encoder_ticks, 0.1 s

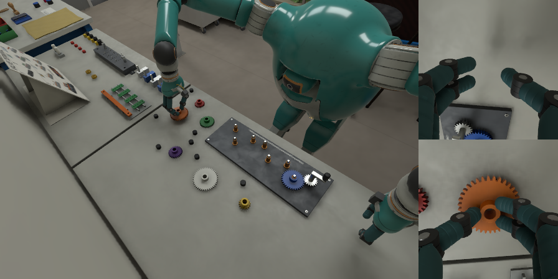R joints 132 83 -105 111 102 -72 45, 503 -269 45, 5 1 -100, 99 11 5, 14, tips 0 -16 146, 12 15 147, -12 15 146. L joints 142 111 -114 118 -77 86 38, 401 413 72, -6 0 -100, 99 11 -6, 27, tips 0 23 146, 12 -21 147, -12 -22 147. Torso joints 352. Base. Camera 747 326 639, -32 -52 -79, -77 62 -10
3551,2997,852,3311,3207,1229,2555,14,0,-16,146,12,15,147,-12,15,146,3665,3316,756,3386,1176,3026,2475,27,0,23,146,12,-21,147,-12,-22,147,352,0,0,2048

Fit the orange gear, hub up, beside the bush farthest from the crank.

3579,2961,880,3339,3224,1202,2633,0,0,-10,143,12,11,145,-12,10,144,3665,3316,756,3385,1176,3025,2475,28,0,23,146,12,-22,147,-12,-23,147,352,0,0,2048
